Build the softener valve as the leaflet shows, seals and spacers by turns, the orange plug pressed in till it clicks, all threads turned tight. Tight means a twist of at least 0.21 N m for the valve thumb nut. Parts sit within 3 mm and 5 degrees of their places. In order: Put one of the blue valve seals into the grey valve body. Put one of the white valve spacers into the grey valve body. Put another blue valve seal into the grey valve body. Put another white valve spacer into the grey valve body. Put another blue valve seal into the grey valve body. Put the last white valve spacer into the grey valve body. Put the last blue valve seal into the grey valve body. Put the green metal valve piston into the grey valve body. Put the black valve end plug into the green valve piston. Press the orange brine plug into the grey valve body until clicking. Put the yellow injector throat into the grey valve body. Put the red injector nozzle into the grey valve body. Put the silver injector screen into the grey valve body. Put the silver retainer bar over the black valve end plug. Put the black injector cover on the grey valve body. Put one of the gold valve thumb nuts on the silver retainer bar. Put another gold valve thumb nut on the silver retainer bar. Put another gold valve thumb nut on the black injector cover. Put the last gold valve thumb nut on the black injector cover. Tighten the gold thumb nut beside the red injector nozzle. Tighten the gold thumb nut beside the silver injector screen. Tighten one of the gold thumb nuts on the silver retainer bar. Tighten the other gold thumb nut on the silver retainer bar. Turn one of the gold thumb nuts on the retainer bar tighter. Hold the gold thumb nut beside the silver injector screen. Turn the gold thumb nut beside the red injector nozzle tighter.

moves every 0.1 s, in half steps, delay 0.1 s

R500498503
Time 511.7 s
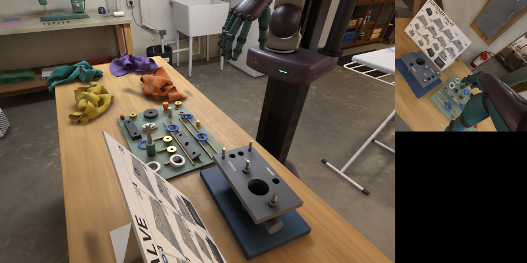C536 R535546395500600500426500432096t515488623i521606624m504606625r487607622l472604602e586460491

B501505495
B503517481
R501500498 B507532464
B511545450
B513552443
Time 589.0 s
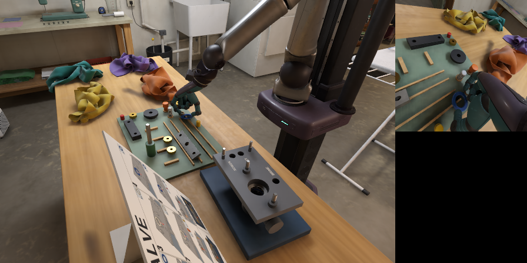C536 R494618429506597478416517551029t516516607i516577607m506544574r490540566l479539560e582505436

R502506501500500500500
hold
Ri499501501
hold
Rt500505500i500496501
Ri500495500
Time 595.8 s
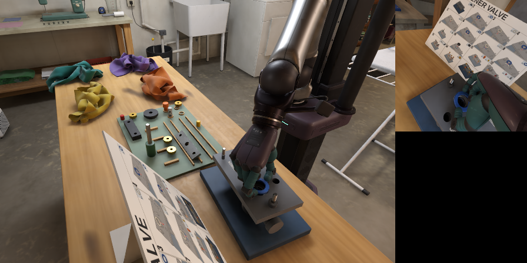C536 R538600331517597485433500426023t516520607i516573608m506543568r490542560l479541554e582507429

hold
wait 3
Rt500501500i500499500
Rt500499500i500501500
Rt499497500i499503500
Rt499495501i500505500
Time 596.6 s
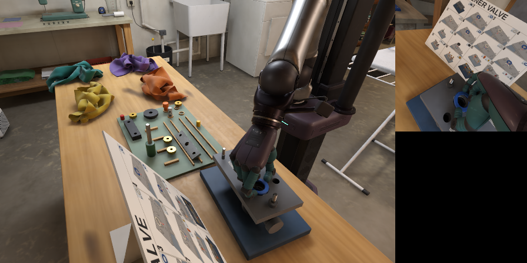C536 R538600330517597485433500426023t516520607i516573608m506543568r490542560l479541554e582507429

Rt500497500
Rt500498500i500503500
Rt499499500
Rt500499500
Rt500498500
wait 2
R503486504
R503472504
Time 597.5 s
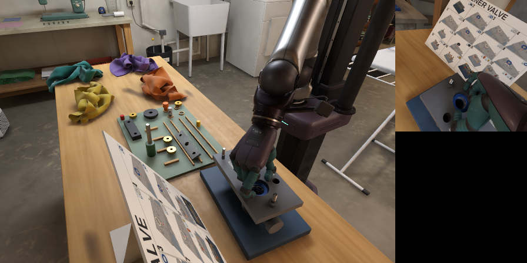C536 R538600330517597485433501426030t516516607i516578608m506543568r490542560l479541554e582507429

R502458501m500500501r500500501l500500501
R502458501t500501500m500500504r500500502l500500502
R500470500m500500505
R501484503r500500502l500500502
Rm500500502r500500502
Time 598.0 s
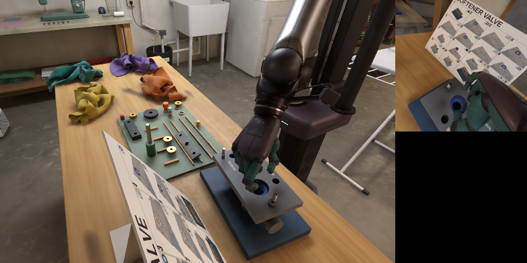C536 R538593330517597485433500426030t516516607i516578608m506543572r490542562l478541556e583506432

Rm500500501r500500502l500500502
R501498503r500500502
hold
Rt501499503i500503505m500500504r500499501l501499501
Rt502492512i501511514m499502521r500499501
Rt501482516i502521516m498522542
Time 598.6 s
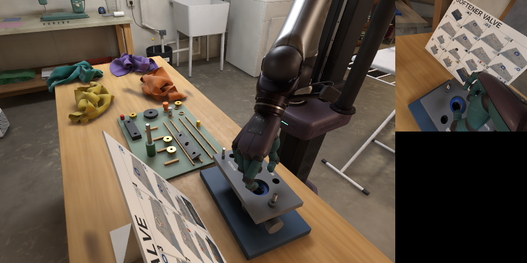C536 R538592330517597485433500426032t516515609i516581612m506543577r490541565l478540559e584506432

Rt496477512i504522510m500555545r500499501l500499501
Rt499482504i506511503m501554528
Rt499490499i506504500m502537509
Rt500495499i504502500m501517500
hold
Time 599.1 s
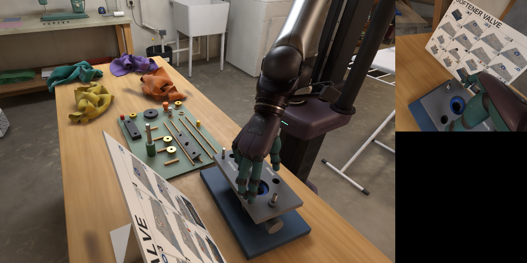C536 R538592330517597485433500426096t516490623i523604625m506600626r490540566l478539560e584506432

Ri500502499
hold
hold
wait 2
R498472504t500507501i500496501m500497499
R494448508t500517501i500484501m500489499
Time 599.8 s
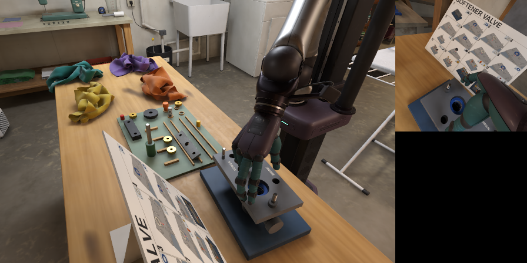C536 R538592330517597485433500426096t515487623i524606624m506606626r490540566l478539560e584506432

R469434527501500503500t500516501i500484501m500489500
R441444546503500504500t500513500i500488500m500487500
R416468563505500507500t500513500i500488500m500488500
R407492569505500507500t500514500i500488500m500488500
R402508574505500507500t500513500i500488500m500488500
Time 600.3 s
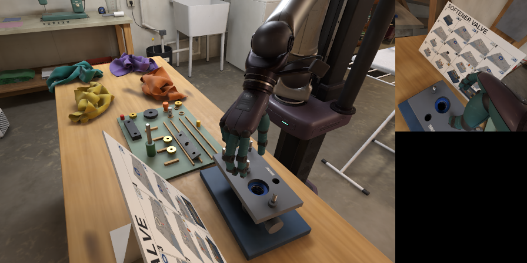C536 R531582335516598486433500426069t515506624i524588625m506591625r490540566l478539560e583504437

R399512575505500507500t500504500i500495500m500488500
R399514575505500507500t500502500i500495500m500495500
R399514575505500507500t500502500m500495500
R401514575508500506500t500499500i501500500m500500501
R400514577507500508500t500503500i500498500m500497500r500500499l501500499
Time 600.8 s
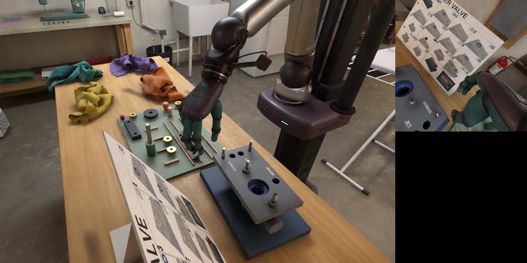C536 R507585353510599491433500426040t515519624i524573625m506575625r490540566l478539560e576505440

R399514575505500507500t500502500i500499500r500501500l501500500e462512499
R399516575505500507500t500504500i499497500m500497499r500500499l500500499e458516499
R400516573505500507500t500501500i500499500m500499500r500500501l500500501
R405520573505500507500i500501500
R416532563505500507500t500499500i500501500
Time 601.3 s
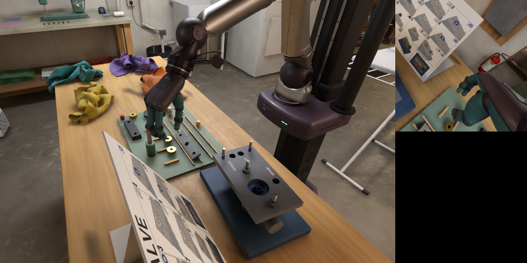C536 R484588369505600496433500426035t515522624i523571625m506572625r490540565l479539559e567508440

R433544551505500507500
R460554531504500504500
R480552517503500504500l500500499
R496534507
R501516503
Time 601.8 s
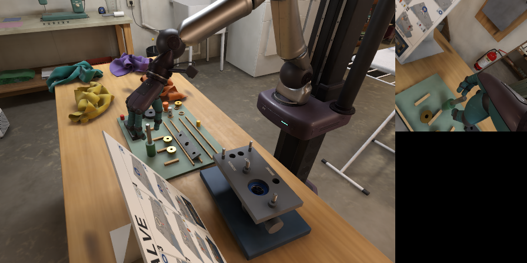C536 R470598379501600499433500426036t515521624i523572625m506572625r490540566l479539560e558512441

hold
hold
hold
R501516503
R501532503
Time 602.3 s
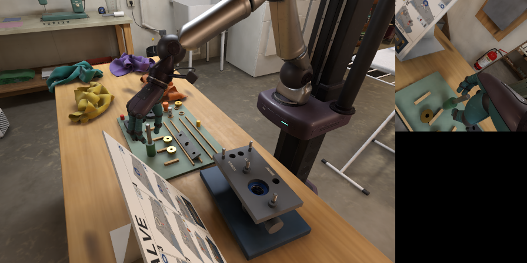C536 R470600379500600500433500426036t515521624i523572625m506572625r490540566l479539559e557512441

R501540503
R501532503
R502520501
R502508501
hold
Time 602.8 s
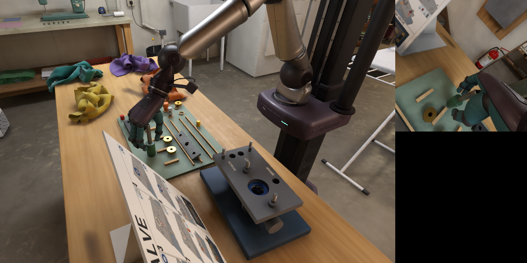C536 R470607379500600500433500426036t515521624i523572625m506572625r490540566l479539559e554514440

hold
Rt500505500i500495500m500495500
hold
Rt500505500i500495500m500495500
Rt500504500i500495500m500495500
Rt500504500i500495500m500495500
